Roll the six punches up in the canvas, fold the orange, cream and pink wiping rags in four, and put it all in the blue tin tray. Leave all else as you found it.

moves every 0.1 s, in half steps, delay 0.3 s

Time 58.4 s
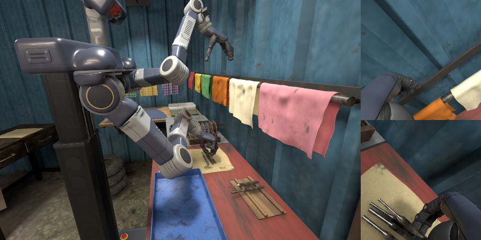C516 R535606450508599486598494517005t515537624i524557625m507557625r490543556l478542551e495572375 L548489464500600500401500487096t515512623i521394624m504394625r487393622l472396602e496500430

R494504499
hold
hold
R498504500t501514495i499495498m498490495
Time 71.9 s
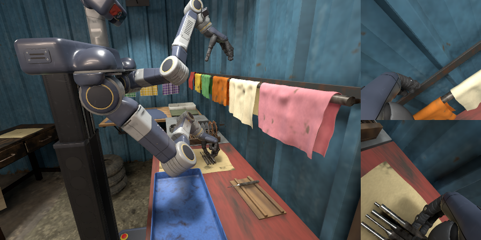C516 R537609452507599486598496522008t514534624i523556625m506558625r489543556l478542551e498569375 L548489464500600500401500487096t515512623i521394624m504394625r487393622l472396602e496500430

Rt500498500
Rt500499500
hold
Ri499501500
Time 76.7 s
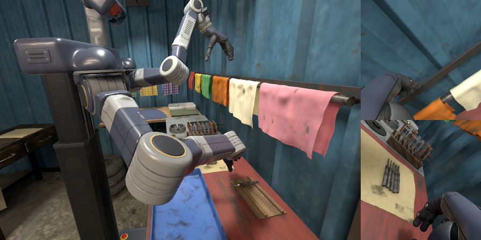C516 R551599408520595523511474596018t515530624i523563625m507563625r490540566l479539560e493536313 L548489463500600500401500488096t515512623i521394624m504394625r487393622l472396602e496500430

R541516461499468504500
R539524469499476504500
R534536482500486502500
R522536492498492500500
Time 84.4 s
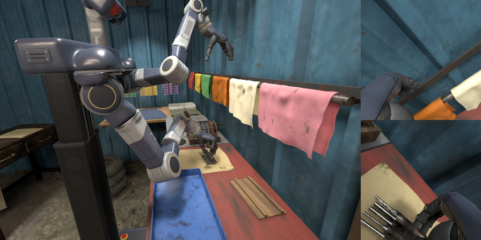C516 R534606450510598486597493523005t514537624i523557625m505557625r490543556l478542551e486578377 L548489464500600500401500487096t515512623i521394624m504394625r487393622l472396602e496500430

R502510500
R500504500
Rm500492496
hold
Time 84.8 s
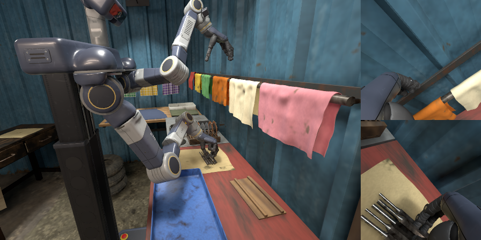C516 R535609450508599486597496526005t514537624i523556625m505557625r490543556l478542551e486578377 L548489464500600500401500487096t515512623i521394624m504394625r487393622l472396602e496500430

hold
hold
Rt501513496i499494498m500493497
Rt500505498i500497499m500497499
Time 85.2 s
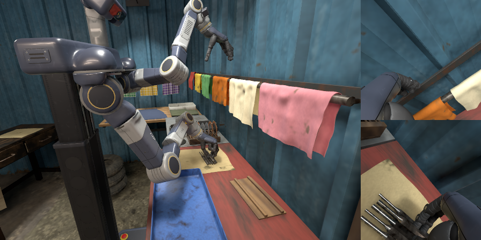C516 R536609451508599486597496526005t514537624i523556625m506557625r490543556l478542551e486578377 L548489464500600500401500487096t515512623i521394624m504394625r487393622l472396602e496500430

Rt500499500i500501500m500501500
Rt500498500i500502500m500502500
Rt500497500i500503500m500503500
Rt500497500i500503500m500503500
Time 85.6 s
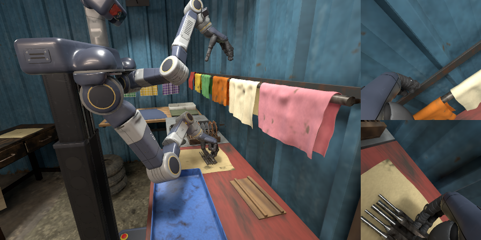C516 R536609451508599486597496526006t513536624i523556625m506558625r490543556l478542551e486578377 L548489464500600500401500487096t515512623i521394624m504394625r487393622l472396602e496500430

hold
Rt500497501m500501500
Rt501496501
hold
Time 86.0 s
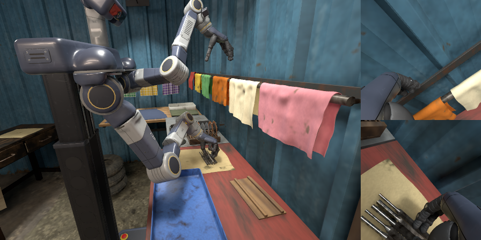C516 R536609451508599486597496526011t513535624i523560625m506561625r490543556l478542551e486578377 L548489464500600500401500487096t515512623i521394624m504394625r487393622l472396602e496500430

hold
Rt501496501
hold
R496500499
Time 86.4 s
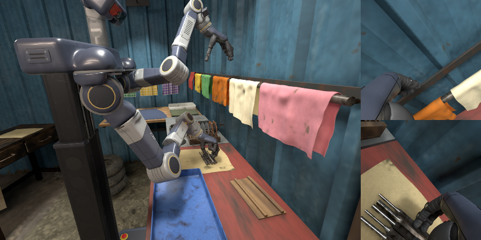C516 R536609451508599486597496526013t513533624i523561625m506562625r490543556l478542551e486578377 L548489464500600500401500487096t515512623i521394624m504394625r487393622l472396602e496500430

R496492499t501497500
R499476496500498498500
R500458490501496496500r500499502l500499501
R502456478504494493500t500501500i500502500m500501500r500500504l501497503
R504466468505492487500r500499504l501498505
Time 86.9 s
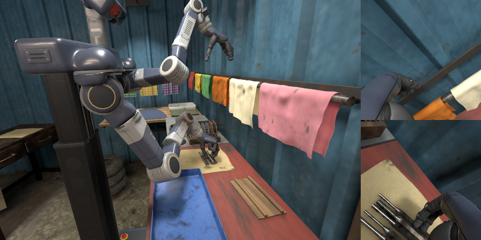C516 R535608450507599485597497526016t514530625i523561625m506562625r490543556l478542551e486578377 L548489464500600500401500487096t515512623i521394624m504394625r487393622l472396602e496500430

R504476470503492486500t501501500i501502500r500497504
R500484480502494492500r500497504
R500492490501498496500r500500503l500501503
Rr500501503
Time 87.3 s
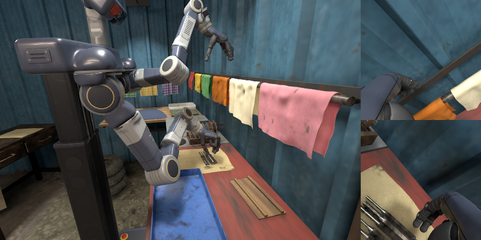C516 R537600446514598488595490530017t514530624i523562625m506562625r490543559l479539554e484579373 L548489464500600500401500488096t515512623i521394624m504394625r487393622l472396602e496500430

R498500500r500500502l500500502
Rr500500502
Rl500500501
Rr500500501l501500501
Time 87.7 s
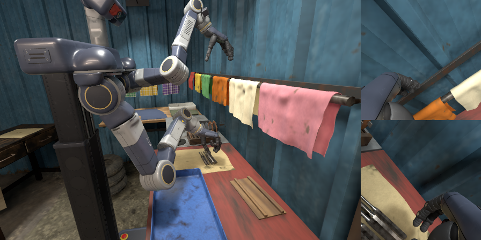C516 R537598443518598490594486532017t515531624i524563625m506563625r490541563l478540557e481581370 L548489464500600500401500487096t515512623i521394624m504394625r487393622l472396602e496500430

Li501500500r500511501l500502501
Li502500500m501500500r500542494l502524507
Lm502500500r502564467l506554496
Li502500500r503552448l507561468
Lr502524456l504538454
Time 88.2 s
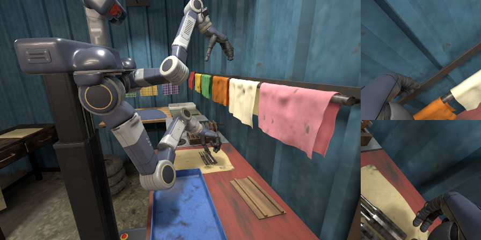C516 R537598443518598489594486532017t515531624i524563625m506563625r490541566l479540559e481581370 L548489464500600500401500487096t515512623i522395624m504394625r487400622l472397603e496500430

Ll502512463
Lr500500495l500500483
Lr500499495l501500495
L495500505500498498500r500499496
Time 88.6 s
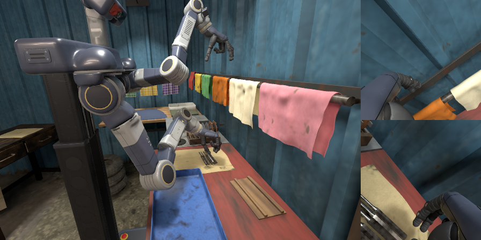C516 R537598443518598489594486532017t515531624i524563625m506563625r490541566l479540559e481581370 L548489464500600500401500487096t515512623i524395624m506394625r490460571l478461565e496500430

R498498498t500499500m500501500 L490500510501496496500t500499500i500502501m500501500l500500499e495500493
R501498496 L479500524502492492500t500496501i500505501m500502500r500500499l500500499e489498485
R501498496502498502500 L465498540502488488500t500482504i499512503m500509501r500500497l500500498e489500485
R501498494 L456500554505486485500t500493501i500505500m500505500r500500499l501500500e494506491
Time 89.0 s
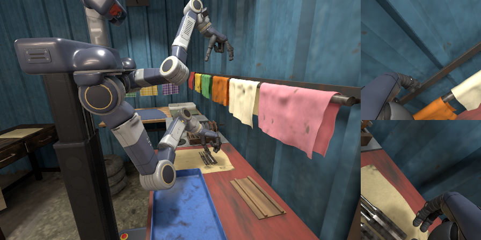C516 R537598443518598489594486532017t515531624i524563625m506563625r490541566l479540559e481581370 L548489465501600500401501486096t515512623i524395624m506394625r490460567l479461560e496501430

R504498491502500502500i500501500 L450502563506484483500t500496500i500504500m500505500e494506491
R506500491504500503500 L447506569506484481500t500499499i500505499m500509500r500500501l500500501e495506493
R508498489504500503500t500499500i500501500m500501500 L445510568506486483500t500492501i500503501m500506500r500500499l500500499e500504500
R511498486504500503500 L454524558505492485500t500498500i500501500m500502500r500500501l500499500e493502493
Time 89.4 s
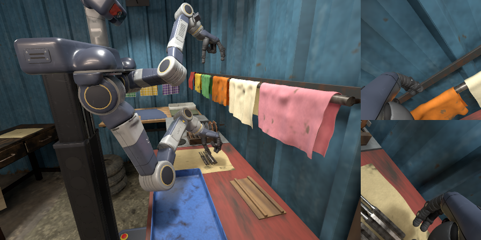C516 R538598442517598490594487533019t515530624i524563625m506564625r490541566l479540559e481581370 L541490474510599503403511478083t515501626i523404626m506400626r490460565l479461559e494501427

R516498481505500505500i500501500m500501500 L465542544502496488500t500492499i500508499m500507499l501500500e486506481
R516498483 L479562524501502494500t500494499i500507499m500512500r500500501l500500501e479512473
R513500488504500503500m500501500 L490576508502510500500t500492499i500509499e477518471
R510502492 L498582502502514502500t500498500i500501500m500502500e482524476
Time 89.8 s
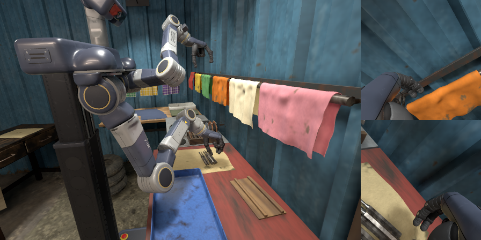C516 R540598439514599493594489532020t515529624i524564625m506564625r490541566l479540559e480581368 L532494488523597507408524470076t515497625i523407626m506406626r490460566l479461559e493502425

R507500493502500502500t500499500 L498584502500512502500t501486499i500508500m500505499r500500498l500500498e492532488
R505500495502498502500 L498584502500512502500t500497500i500504500m500505500r500500499l501500500e497538493
R505500495i500501500 L498584500500514502500t500496500i500505500e499538496
R505500495502500502500e500500498 L496584499500514502500t499499500i500504500m501504500r500500501e498538498
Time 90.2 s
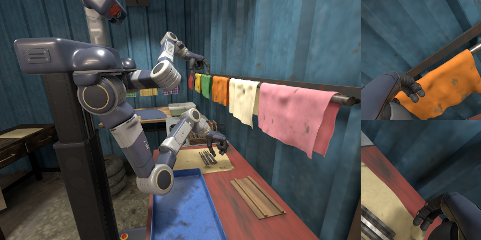C516 R543598437512599495594490532021t515529624i524565625m506565625r490541566l479540559e479581366 L530511490524597506406525477059t515490624i523416625m506417625r490460566l478461560e488505420

R505500497e507496495 L496582501500512500500t500490499i500505500m500503499r500500499l500500499e498538500
R505502497502500500500e507498493 L498584502500512500500t500498500m500503500r500500501l499500500e500540502
R505502495502500500500t500499500m500501500 L498584500500512502500t501491499i500505499m500506499r500500499l500500499e499540504
R505502497502500502500 L498582500500512502500t501484497i499510499m500510498r500500497l500499498e499540504
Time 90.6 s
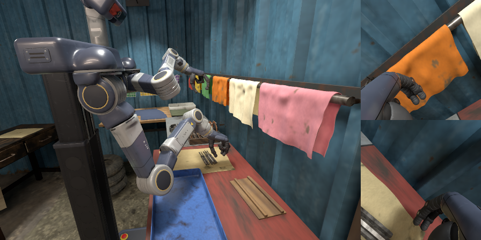C516 R545598436510599497594492533022t515528624i524566625m506565625r490541566l479540559e479581366 L530530490523597503404524487046t515483624i523422625m506423625r490460566l479461560e488513419

R505500497 L498582502500512502500t500497500i500502500m500501500r500500501l501500500e501538506
R507500497502500500500 L498584502500510502500t500494499i500504500m500503500r500500499l501500499e497540505
R507502495i500501500 L498584500500510502500t499509502i501498501m500498502r500500502l500500502e495540505
R507502495502500502500 L500582498502508502500m500499501l500500501
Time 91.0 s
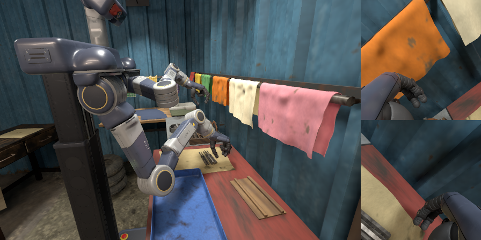C516 R546599435509600498594492532024t515527624i524566625m506566625r490541566l479540559e481581365 L530551490522598501403522497022t516469622i523431625m506431624r490460564l478461558e488524420

R509502496m500501500 L502582498501506504500t499505501i500499500m500500501
R511502496502500502500 L509582496501506506500e487536502
R511504498502500502500 L518580491501506506500t500499500i500501500e486528497
R511504498502500502500 L525578487501504506500t501496500i500502500m500501500e486524499
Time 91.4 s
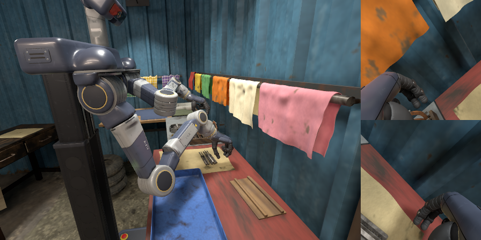C516 R548600434507600499594493532024t515527624i524567625m506566625r490541566l479540559e481581364 L530567490520598500402520502031t515476624i524430626m506429625r490460566l479461559e486531420

R511506496502500502500t500499500 L532574484500504508500t501491498i500504499m500504498r500500498l500500498
R511506496 L538570481500504508500t500497499i500501499m500503499r500499500l501500500
R511506498502500502500 L545566479502502511500t500501500i500499500m500501500r500500501l500500501
R510506500 L547558479502502511500t500501501i500499501r500500501l500500501e501506504
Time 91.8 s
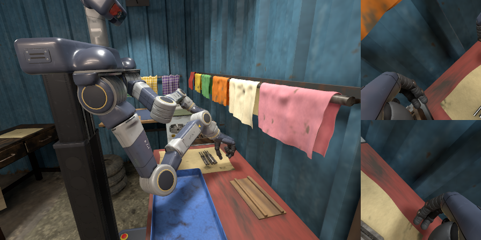C516 R551601434505600500595495532025t515527624i524567625m506567625r490541566l479540559e482580364 L536587487514599499401514507026t515473624i523432625m506432625r490460565l479461559e483539421

R508506500 L545546479500502508500t500494499i500503500m500502499r500500498l500500499
R506504501 L534532482501500506500t500499500i500501500m500501500r500500499l501500500
R504502501500500502500 L522518490501500504500t500503500m500499500r500500501
L511508494t500505501m500498501l500500501
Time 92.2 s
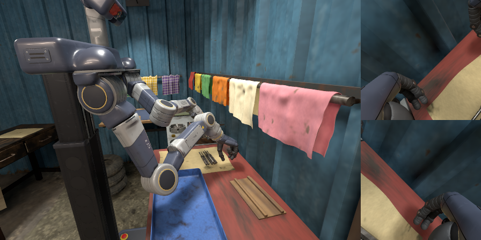C516 R554602433504600501595496532026t514526624i524567625m506567625r490541566l479540559e483579364 L545599483507600499401507509025t515472624i523432625m506433625r490460566l478461560e482541421

R498500500 L502502498r500500501
L498498500500500500500
hold
hold
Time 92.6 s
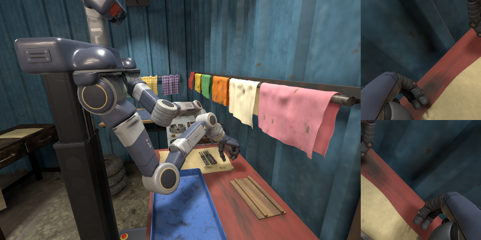C516 R555603434503600501595497532026t514526624i524567625m506567625r490541566l479540559e484579364 L550603481504600499400504509025t515473624i524433625m506432625r490460566l479461560e483542423

Le493520505
L498500502e475552511
L498500502e463574519
Le460576527
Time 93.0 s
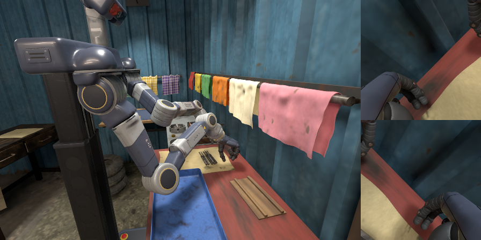C516 R554603433503600501595497532026t514526624i524567625m506567625r490541566l479540559e484579364 L550603481504600499400504509026t515474624i524433625m506432625r490460566l478461560e482543423

Le461574533
Le461568539
Le462564545
Le463558550
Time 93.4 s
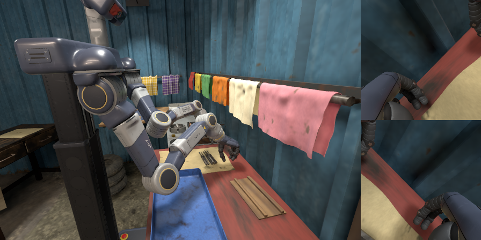C516 R554603433503600501595497532026t514526624i524567625m506567625r490541566l479540559e484579364 L549603481503600500400503509026t515474624i524433625m506432625r490460566l478461560e476555426

Le467554554
Le470548555
Le472540556
Le474534556
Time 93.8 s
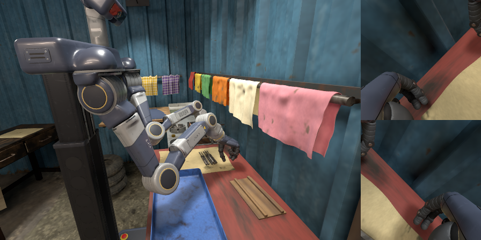C516 R554603434503600501595497532026t514526624i524567625m506567625r490541566l479540559e484579364 L549603481503600500400503509026t515474624i524433625m506432625r490460566l478461560e468569436

Le479528555
Le481524551
Le485518544
hold
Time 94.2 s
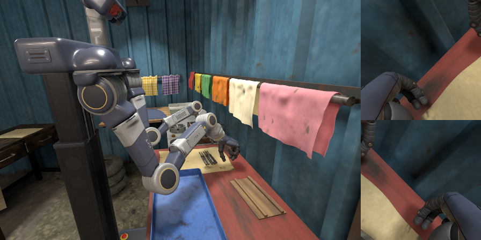C516 R555603434503600501595497532026t514526624i524567625m506567625r490541566l479540559e484579364 L549603481503600500400503509026t515474624i524433625m506432625r490460566l478461560e461579448

hold
hold
R500502500 L500502498
R502506500 L502506498
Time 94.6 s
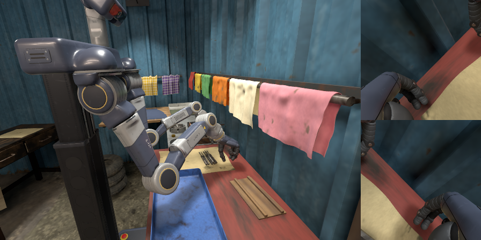C516 R554603434503600501595497532026t514526624i524567625m506567625r490541566l479540559e484579364 L549603481503600499400503509026t515474624i524433625m506432625r490460566l478461560e458583457

R506512501 L504512499
R508516502 L508516500
R508522500 L510522500
R508526500 L510524500
R504526501 L504524499
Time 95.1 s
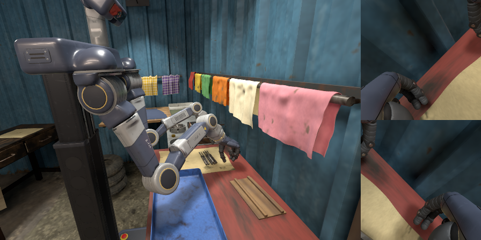C516 R555605434503600501595497532026t514526624i524567625m506567625r490541566l479540559e484579364 L550605481504600499400504509026t515474624i524433625m506432625r490460566l478461560e458583457

R500522500 L500522500
R498514500 L498516500
R498508500 L498510500
R498510500
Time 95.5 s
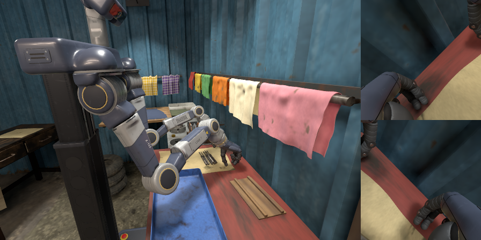C516 R557611434503600501595497532026t514526624i524567625m506567625r490541566l479540559e483579365 L553611481503600499400503509026t515474624i524433625m506432625r490460566l478461560e457583457

Rt501499501 Lt500501501
Lt500502501
hold
hold
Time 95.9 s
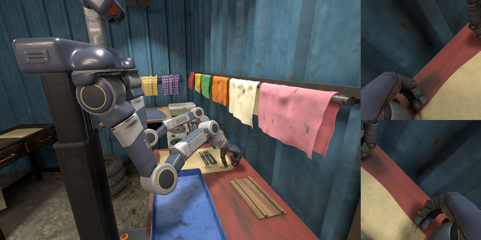C516 R557612434503600501595497532025t514527624i524567625m506567625r490541566l479540559e483579365 L552611481504600499400504509025t515473624i524433625m506432625r490460566l478461560e457583457

R498506500t501498501 L498508502
R498502500t501500500i500501500 L498504502t500498500i500502500m500502500
R496502499t501506499i499498500m500497499 L496504501t501492499m500504499r500500499l500500499
R494502499t501515496i499493499m500493498r500500497l500500498 L494504501t502481495i499508498m500509497r500500497l501500497
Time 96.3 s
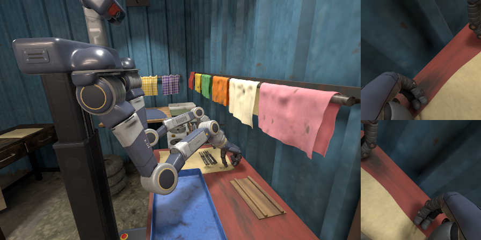C516 R557611434503600501595497532025t515527624i524567625m506567625r490541566l479540559e484579365 L553611481503600499400504509026t515474624i524433625m506432625r490460566l478461560e458583457

R492502498t503526491i498488497m500487495 L492504500t503470489i498513496m499513495
R493502496t504534484i498482494m499483493r500500497l500500497 L492502500t504466483i498518494m499517493r500500497
R493500496t504527486i498485494m499486493r500500497 L492498500t503477487r500500497l501500497
R492498498t502517491i498488495m499491496r500500497l501501498 L492498500t502484492i498513496m500509497r500500497
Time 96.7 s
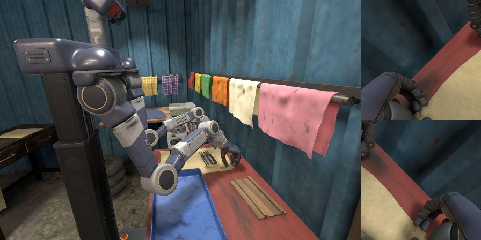C516 R557612434503600501595497532012t516536622i523563625m506563624r490541564l479540558e483580365 L552612481503600499400503509009t516462622i523438624m506439623r490460564l479461558e457583457

Rt502512494i498488496m500494498r500500497l501501498 Lt498518508i500495502m501492505r500500504l500500503
Rt498485507i501504502m501508505r500500505l500499504 Lt498519508i501497502m501490505l500500503
Rt498481507i501503502m501509505r500500503l500499502 Lt498518507i502496502m501490505r500499504
Rt498482507i501503502 Lr500500501l500500502
